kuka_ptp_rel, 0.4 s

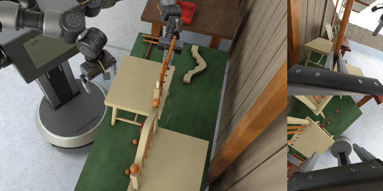R joints 155 -11 -134 89 -25 63 -157, 456 30 534, 0 0 -100, 0 -100 0, 110. L joints 62 88 -73 120 1 21 -94, 510 336 429, 60 -80 -11, -79 -60 9, 13. Torso joints 555. Base. Camera 981 -229 1375, -38 34 -86, 66 75 1

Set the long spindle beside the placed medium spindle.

R: PTP_REL {A1 0.03, A2 0.03, A3 0.03, A4 0.06, A5 0.00, A6 -0.04, A7 0.02}
L: PTP_REL {A1 -3.64, A2 -6.67, A3 -1.83, A4 -4.61, A5 5.88, A6 3.78, A7 -7.86}
L: GRIP(0.0)
